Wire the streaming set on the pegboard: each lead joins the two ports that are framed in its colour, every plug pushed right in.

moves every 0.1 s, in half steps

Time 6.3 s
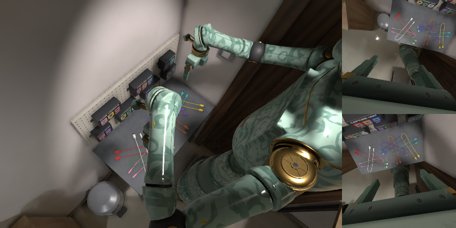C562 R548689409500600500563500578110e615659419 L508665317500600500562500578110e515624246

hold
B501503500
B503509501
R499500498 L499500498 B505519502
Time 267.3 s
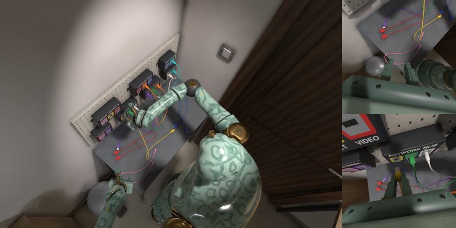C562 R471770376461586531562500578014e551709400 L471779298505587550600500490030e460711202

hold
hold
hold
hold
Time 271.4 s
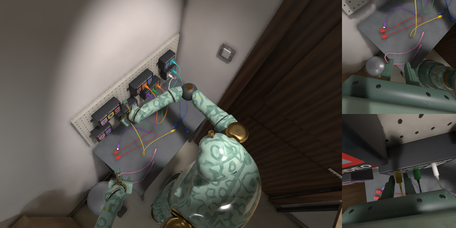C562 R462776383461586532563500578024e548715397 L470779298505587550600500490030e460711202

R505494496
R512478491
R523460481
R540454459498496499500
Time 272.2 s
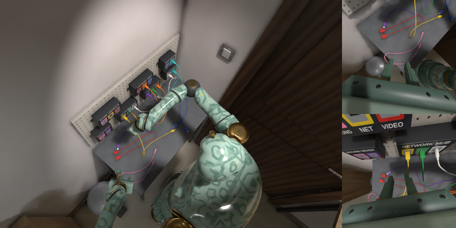C562 R472767363455587523545500589035e549710398 L471779298505587550600500490030e460711202

R452548407500436500500
R441558422498434499500
R438562431498434499500e471552462
R435566437499434502500e469552454
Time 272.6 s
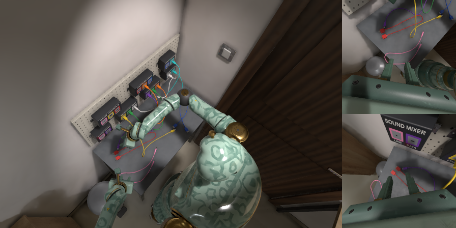C562 R460780345451587499498500600035e542722391 L471779298505587550600500490030e460711202

R434570443499436502500e468554444
R437576454499442502500
R441578466499448502500
R456574484499464502500
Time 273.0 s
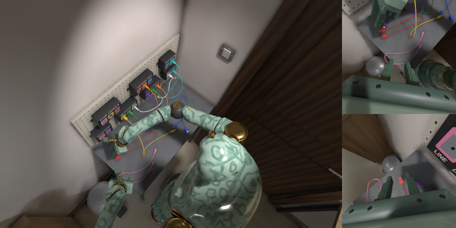C562 R446796335457587478455500589035e535734376 L471779298505587550600500490030e460711202

R471560502500480504500
R487536506501490503500
hold
hold
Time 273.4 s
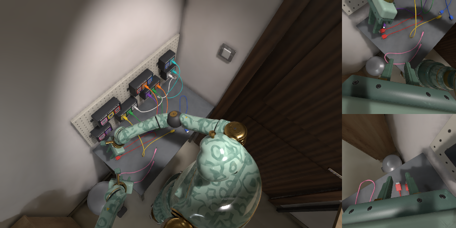C562 R442805335458587473446500584035e533739368 L471779298505587550600500490030e460711202

R499500502
hold
hold
R514524520500502500492
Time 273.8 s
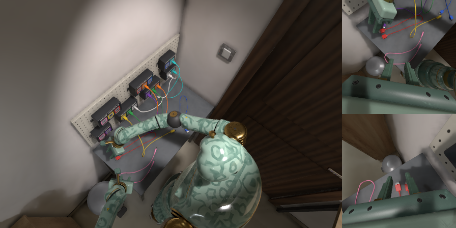C562 R442805335458587474447500585035e533739368 L471779298505587550600500490030e460711202

R524548537
R525554540
R521544535
R516532523500502500500
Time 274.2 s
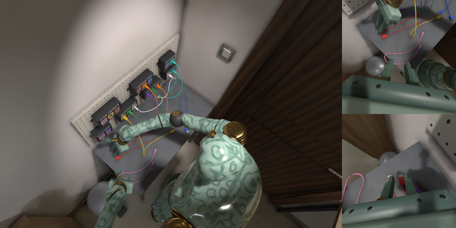C562 R447814342458587474447500585027e537745372 L471779298505587550600500490030e460711202

R512524516
R507522509
R503524502
R501524498
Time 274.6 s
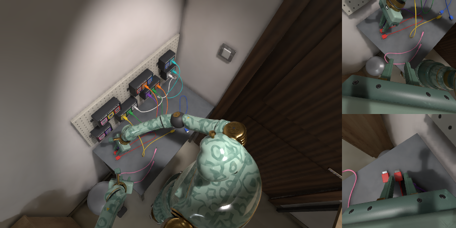C562 R449821345458587474448500585027e539748371 L471779298505587550600500490030e460711202

R500518500
R500512500
R501508498
hold
